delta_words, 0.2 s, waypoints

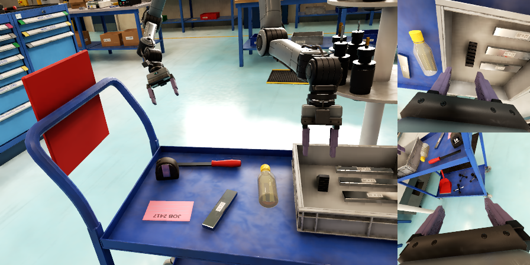R -187 450 1214, 24 68 -70, -95 30 -4, 94. L 277 445 686, -8 95 -32, 97 0 -25, 56. Base. Camera 1223, -4 46 89, 100 10 0

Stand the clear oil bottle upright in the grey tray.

R right 0 L left 41 up 16 away 9 ccw 3 open 24 B500500500
